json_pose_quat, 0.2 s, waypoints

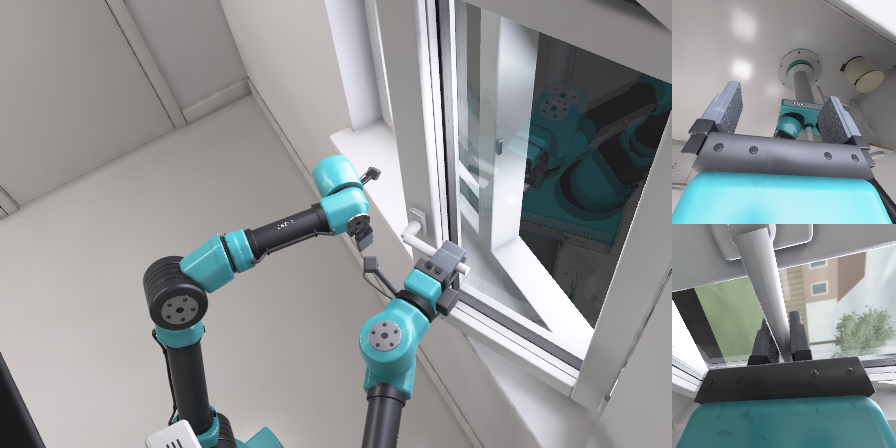R 565 -28 1568, 97 25 0, 0 0 100, 17. L 558 301 1253, 0 0 -100, 0 -100 0, 94. Camera 179 -477 2686, 22 48 -85, 77 -62 -15
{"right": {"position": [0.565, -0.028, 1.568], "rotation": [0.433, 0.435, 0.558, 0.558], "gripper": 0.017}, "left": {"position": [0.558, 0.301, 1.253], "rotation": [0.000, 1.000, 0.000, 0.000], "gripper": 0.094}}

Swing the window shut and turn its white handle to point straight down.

{"right": {"position": [0.569, -0.028, 1.570], "rotation": [0.438, 0.440, 0.554, 0.554], "gripper": 0.000}}
